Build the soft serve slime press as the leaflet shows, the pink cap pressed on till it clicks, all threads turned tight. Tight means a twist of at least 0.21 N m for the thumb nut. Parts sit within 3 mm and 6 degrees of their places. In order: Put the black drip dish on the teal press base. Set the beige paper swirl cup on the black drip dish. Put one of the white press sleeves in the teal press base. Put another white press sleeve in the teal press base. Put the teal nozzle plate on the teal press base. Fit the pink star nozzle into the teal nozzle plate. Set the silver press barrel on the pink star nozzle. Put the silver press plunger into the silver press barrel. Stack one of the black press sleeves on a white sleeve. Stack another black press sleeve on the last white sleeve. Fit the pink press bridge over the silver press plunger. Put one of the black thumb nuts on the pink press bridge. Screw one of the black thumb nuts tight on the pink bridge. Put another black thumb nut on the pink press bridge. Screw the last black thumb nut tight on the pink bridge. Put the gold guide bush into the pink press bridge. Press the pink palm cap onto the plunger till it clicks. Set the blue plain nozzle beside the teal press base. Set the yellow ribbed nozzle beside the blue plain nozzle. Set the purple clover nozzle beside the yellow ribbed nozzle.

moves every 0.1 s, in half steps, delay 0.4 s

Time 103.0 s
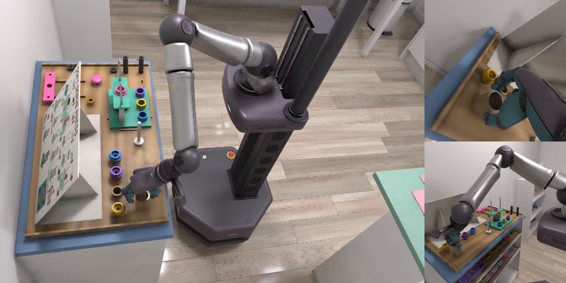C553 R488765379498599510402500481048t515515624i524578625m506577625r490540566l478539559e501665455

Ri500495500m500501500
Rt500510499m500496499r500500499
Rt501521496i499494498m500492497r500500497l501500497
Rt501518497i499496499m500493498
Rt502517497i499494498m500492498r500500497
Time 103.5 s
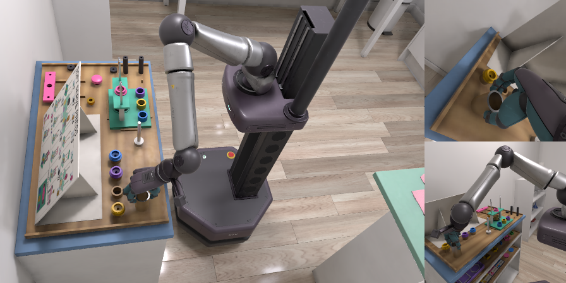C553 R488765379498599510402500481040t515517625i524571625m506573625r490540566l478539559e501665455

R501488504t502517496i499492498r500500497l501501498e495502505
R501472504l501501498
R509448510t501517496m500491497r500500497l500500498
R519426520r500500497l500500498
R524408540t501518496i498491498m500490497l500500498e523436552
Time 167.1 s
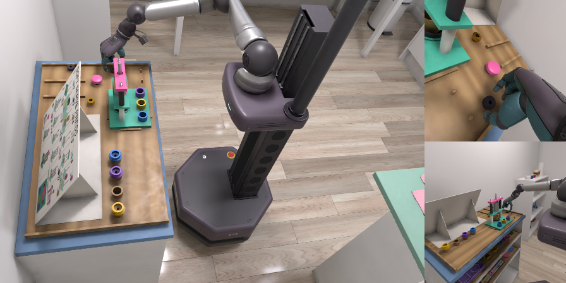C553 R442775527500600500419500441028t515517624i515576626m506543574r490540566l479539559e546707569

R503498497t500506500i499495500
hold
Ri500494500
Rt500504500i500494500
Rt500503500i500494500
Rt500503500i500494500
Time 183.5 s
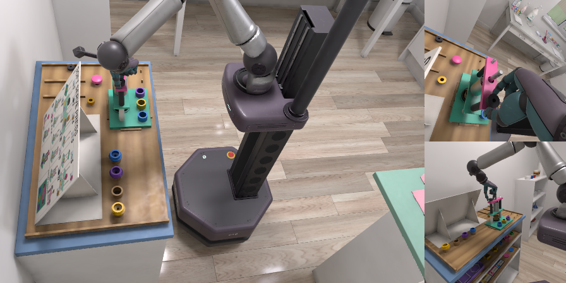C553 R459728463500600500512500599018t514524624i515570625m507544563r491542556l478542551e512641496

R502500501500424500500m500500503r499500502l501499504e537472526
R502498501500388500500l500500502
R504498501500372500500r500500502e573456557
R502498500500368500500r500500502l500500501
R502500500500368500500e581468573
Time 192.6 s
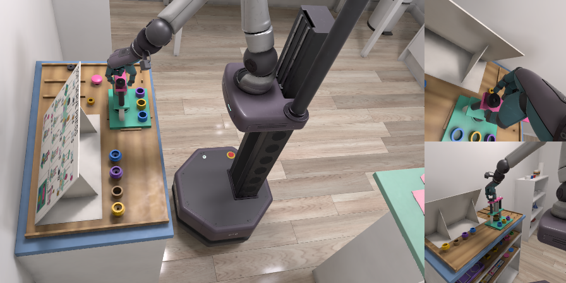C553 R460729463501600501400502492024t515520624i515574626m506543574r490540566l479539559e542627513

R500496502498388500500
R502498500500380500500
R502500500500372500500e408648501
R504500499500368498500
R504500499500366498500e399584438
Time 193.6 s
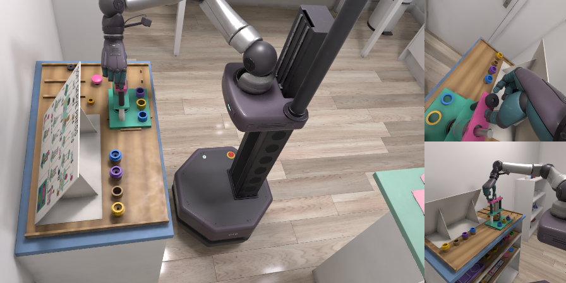C553 R459728464500600500529500404024t515520624i515574626m506543574r490540566l479539559e515687549

R502498501502496500500
hold
hold
Rt500503500i500496500
Rt500505500i500494500
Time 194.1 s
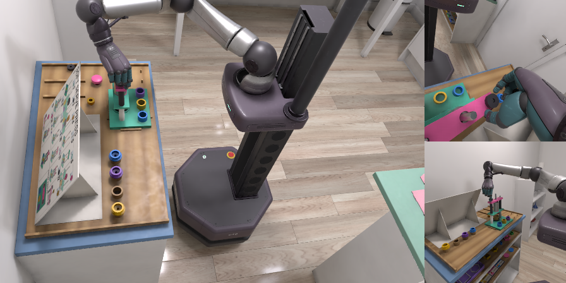C553 R460728463500600500573500432024t515520624i515574626m506543574r490540566l479539559e502691536

hold
Rt500504500i500494500
Rt500504500i500494500
Ri500494500
Rt500504500i500499499
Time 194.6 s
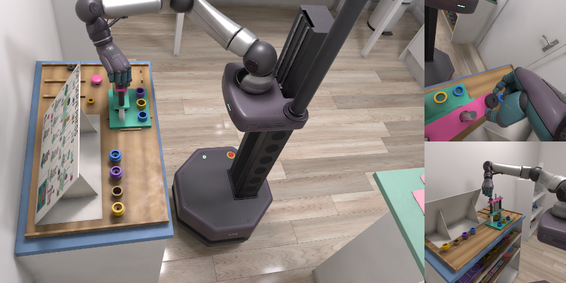C553 R459728463501600500573499432018t515523624i515570626m506543574r490540566l479539559e502691536

Ri501494498
Rt501509498i502489497m500500497r500500498l500500498
Rt501514496i502483495r500500497
R502500500500502500500m500500497l501500497
R502500500500538500500t501514496m500500497r500500497
R502500500500582502500m500500497r500500497l501501498e552488562
R502500501500616502500m500500497l500500498
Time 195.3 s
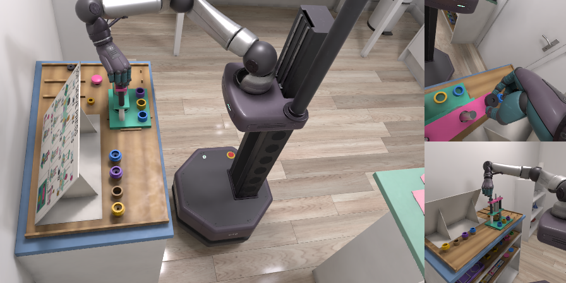C553 R459728463500600500573500432012t515527625i515565625m506543573r490540565l479539558e502691536

R502500501500630502500m500500497r500500497l500500498e595462586
R502500500498634500500
R502500500498636500500m500500497r500501497l500501498e602404548
R502500500499630502500
R504500499499622502500m500500497r500501498l500501498e586340473
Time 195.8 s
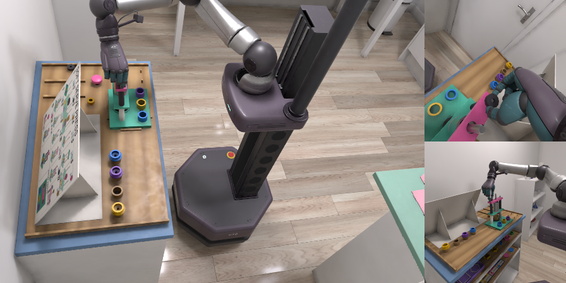C553 R459728463500600501532501405012t514527624i515565625m506544569r490540561l479540555e510689544

R504500499499612502500
R504502499499606502500
R504502499500602502500t503515496i502485496m500501499r500501499l500501499e558318340
R504502499500602500500
R502500500500602500500e532388324
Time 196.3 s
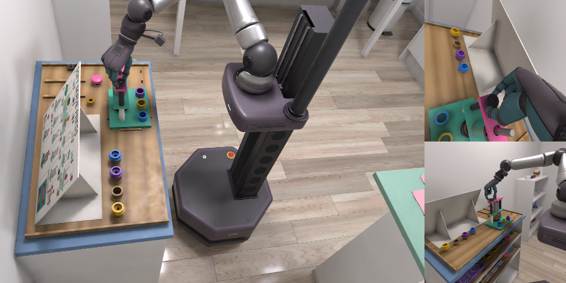C553 R459728463501600501438501421012t514527624i515564625m506544564r490541558l478541552e530665552

R502498500500606502500t505514497r499501499e512430351
R500498500501616504500
R500498500501626504500e450496413
R500498500502634501500
R500498500502636501500
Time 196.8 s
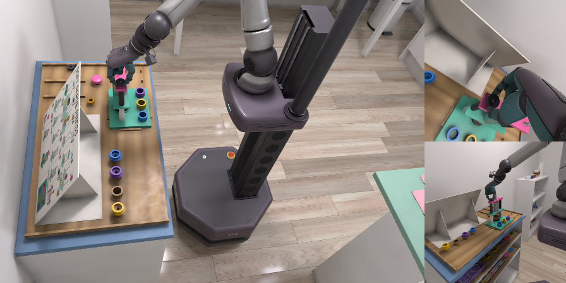C553 R459729463502600500401502488012t513528624i515565625m506545563r490542556l478542551e542629520

R502498500502636500500e404544441
R501498498502636500500
R501498498501636498500t505516496i502487496e408558452
R501498498501624498500
R503498497501584498500
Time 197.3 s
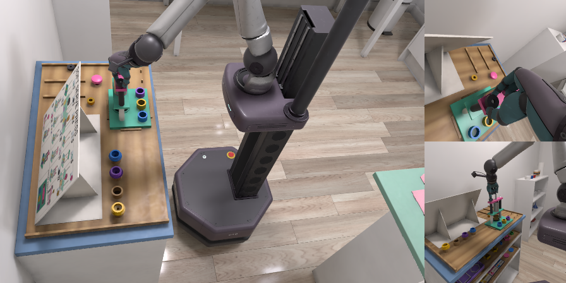C553 R459728464500600499435501576013t513526625i515564625m506544563r489543556l478542551e533627500

hold
hold
hold
hold
Rt504510497i502489497
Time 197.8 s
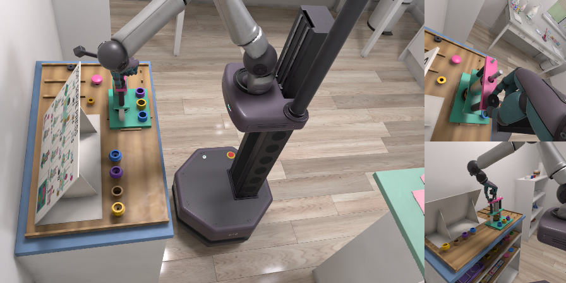C553 R459729463500600500516500599012t513528624i515565626m506545563r489543556l478542551e516638490

Rt501503499i500497499
Rt500499500i500501500
Rt500497500i500503500
Rt500495500i500505500m500500501r500500501
Rt501492500i501508499m500499505r500498503l500499501
R502500501t501495500i500506499m500498507r500498506l501498505
Ri500503500m500499507r500499504l500499504
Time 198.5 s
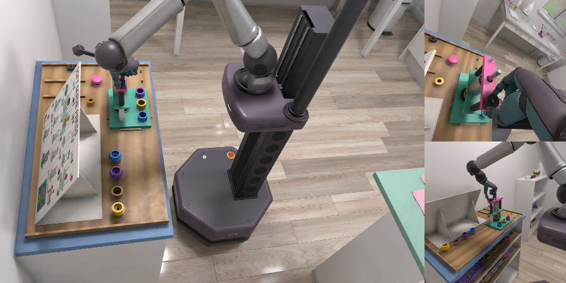C553 R459728463500600500518500598014t514527624i515567626m506545563r489543556l478542551e515638490

R502500501500490500500m500500506r500500503l500500504
R500500502500450500500i500499500r500500502l501499504e520484516
R502498501500408500500i500499500m500501503l501499504
R502498501500378500500r500500502l501499503e567454541
R504498501500368500500r500500502
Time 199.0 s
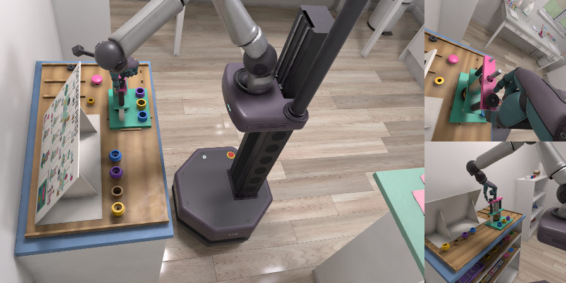C553 R459729463500600500518500598024t515520624i515575625m506543571r490541561l478540555e515638490

R502498501500366500500r500500502e587454553
R502498501500366500500r500500502
R504500501500366500500e586470560
R504500501500368500500
R504502501498376500500e547506585
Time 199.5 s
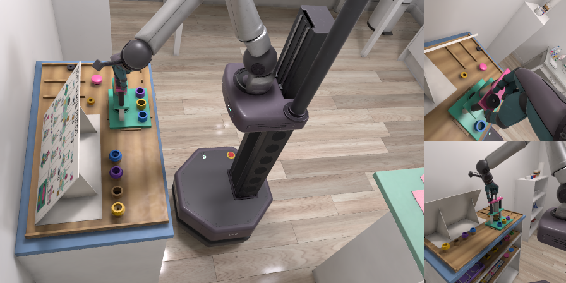C553 R459729463501600500445501583024t515520624i515574625m506544574r490541564l479539559e526631496

R502500500498386500500e513540624
R500498502496396501500
R499496502496400501500e469622680
R499494504496400501500
R499496502496396501500
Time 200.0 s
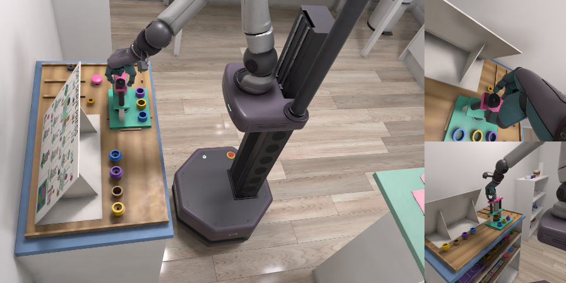C553 R460729463502600501400502498024t515520624i515574625m506544574r490541566l479539559e542625510

R500496502498392500500e435696616
R502498501498386500500
R502500501500376500500
R502500500500370500500e403632482
R503500497500366500500
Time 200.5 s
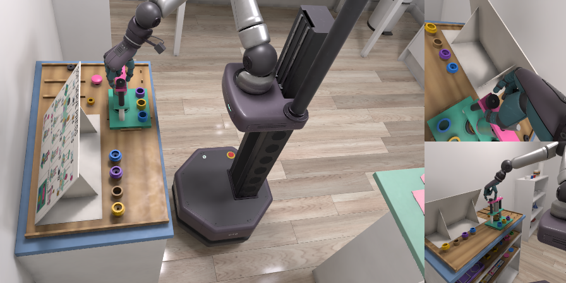C553 R459728463501600500431501428024t515520624i515574625m506544574r490541566l479539559e536652545

R503500497500364498500e395566422
R504498499500364498500
R502498500500384498500e419522410
R501496498500428500500
hold
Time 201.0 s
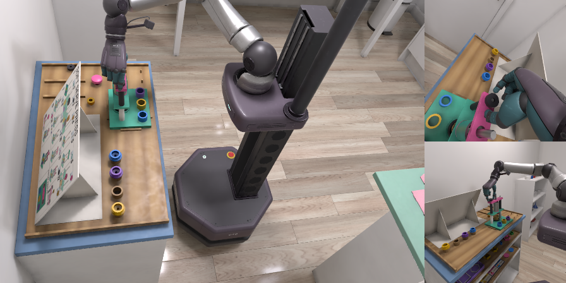C553 R459729463500600500519500402024t515520624i515574625m506544574r490541566l479539559e517686551

hold
hold
R502500500
Rt500505500i500495500
hold
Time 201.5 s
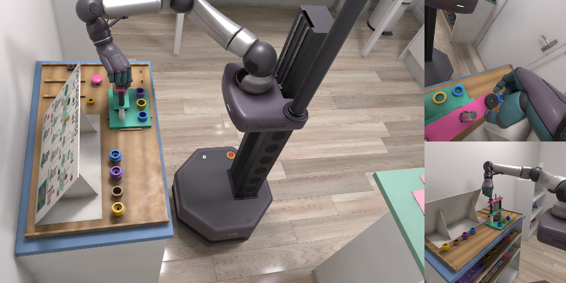C553 R460728463501600499573499432024t515520624i515574625m506544574r490541566l479539559e502691536

Ri500495500
Rt500504500i500495500
Ri500495500
Rt500504500i500495500
Rt500501500i500498500
Rt501506499i501493498m500500499r500500499l500500499
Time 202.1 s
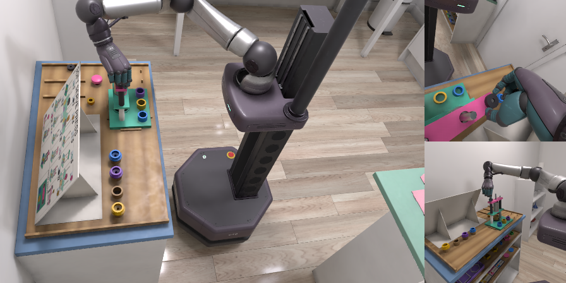C553 R460729463500600500573499432018t515524624i515570625m506544574r490541566l479539559e502691536

Rt501512497i502488496m500500497r500500497l500500497
Rt501515496i502486495l501500497
R502500501502520500500t501514496i502487496m500500497r500500497
R502500501502564500500t501515496i502486496m500500497r500500497l501501497e541494550
R502498501500604502500m500500497
R502498501500626502500m500500497r500500497e589470588
R502500500499634502500m500500497r500501497l500500498
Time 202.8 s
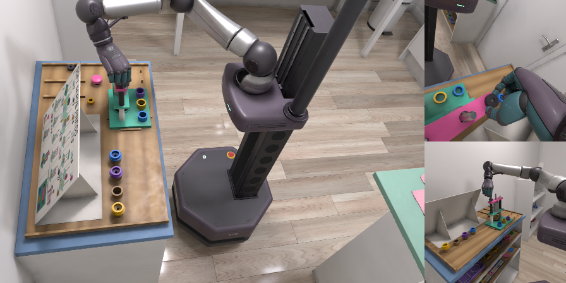C553 R459729463500600500573499432013t515527624i515565625m507544572r490540563l479539557e502691536

R502500500498636500500
R502500500499632502500t504514497m500500497r500501497l500501498e599380528
R502500500499624502500
R504500499499616502500m500500497r500501498l500501499
R504500499499610502500e571312401
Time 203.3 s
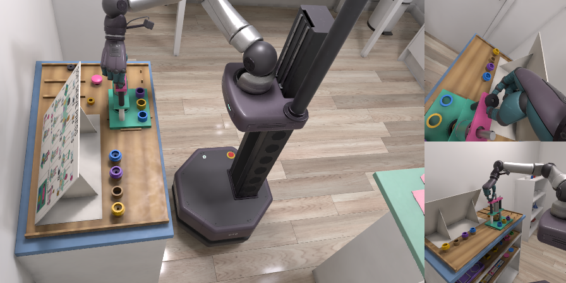C553 R459729463500600501499501400012t513527624i516565625m507544567r490541559l479540553e516685550

R503502497499604502500
R503502497500602502500
R504500499500602502500e539370318
R502498500500604502500
R500498502500612502500
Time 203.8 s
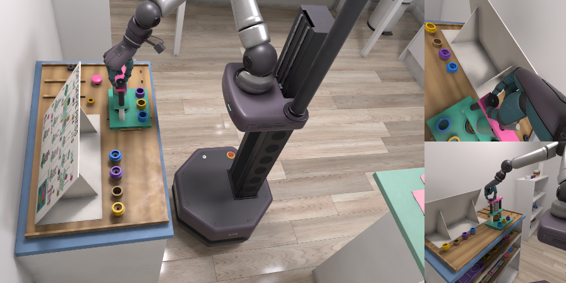C553 R459729463501600501420501440013t514527624i516565625m507544563r490542556l478541552e535652546

R500496502500622502500t506514496m500501499r500501499l500501499e462486402
R500496500502630501500
R500498500502634501500e415528438
R501498498502636501500
R501496498502636501500e405550445
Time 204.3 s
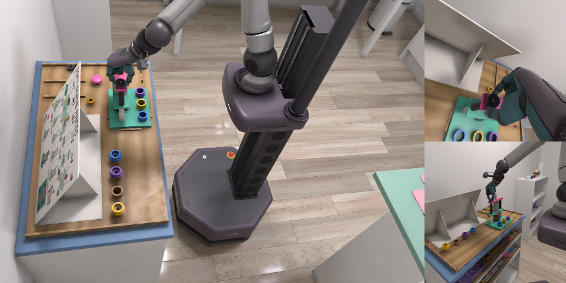C553 R459729463501600499401502517012t513527624i515565625m507544563r490542556l478541551e542626511

R501496498502634500500
R502498500501634498500
R501498498501602498500e439546467
R501496498501558498500
hold
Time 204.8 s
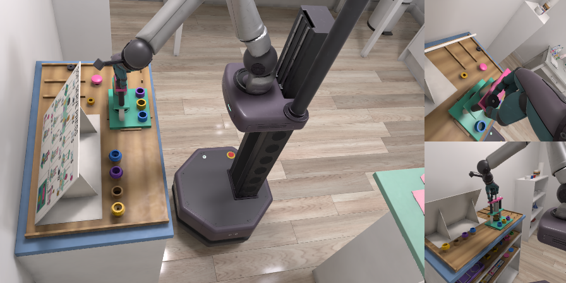C553 R459729464499600499464501593013t514527624i515565625m507545562r490543555l478542551e526631496

hold
R502498500
Rt503512497i501487497
Rt501505499i500494499
Rt500499500i500501500
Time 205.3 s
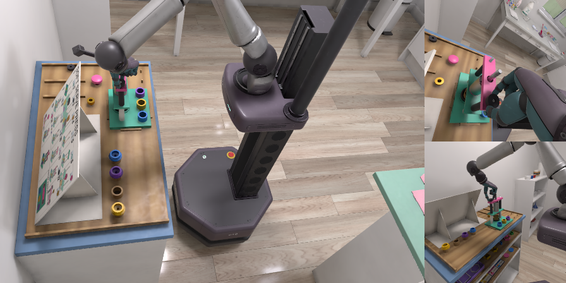C553 R459729463500600500519500598012t515528624i515565625m507545562r490543555l478542551e515639490

Rt500497500i501502500
Rt500495500i501504500
Rt500494500i500506500m500499504r500499502l500499501
Ri500506499m500499506r500498506l501498505
Ri500503499m500500507r500499505l500498504
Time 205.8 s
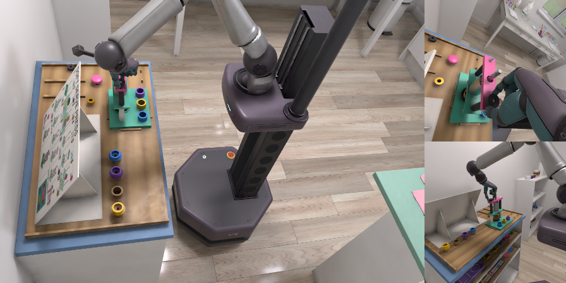C553 R459729463500600500519500598014t515527624i515567626m507545562r490543555l478542551e515639490

R502498501500498500500i500501500m500500506r500499507l501498506
R502498501500466500500m499500506
R502498501500422500500r500499504l501499504e538468522
R502498501500386500500
R502498501500370500500m500500501r500500502e577450545
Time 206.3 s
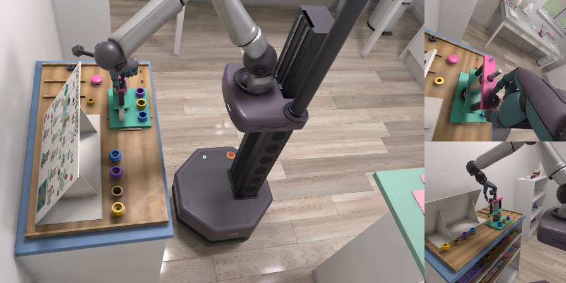C553 R459729463500600500519500598023t515521624i515574625m507544569r490541561l478540555e515639490

R502498501500366500500
R502500501500366500500e589458555
R504500499500366500500
R504500499500366500500e579478565
R504500501498372500500
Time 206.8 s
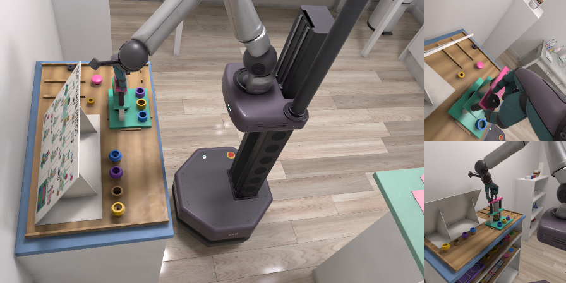C553 R459729463501600500452501588024t515520624i515574625m506544574r490540566l479539559e524632495

R504500501498384500500e528526608
R502500501498392500500e498562645
R500496502496398501500
R499494502496400501500e461644682
R499494502496398501500
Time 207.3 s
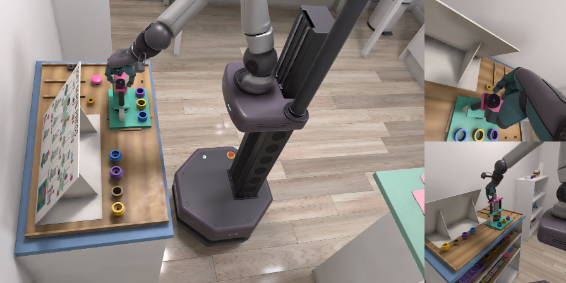C553 R460729463502600501400502505024t515520624i515574625m506544574r490540566l479539559e541625508

R500496502498394500500
R500498502498388500500e431692589
R502498501498380500500
R502500500498372500500e407648498
R502500500500366500500
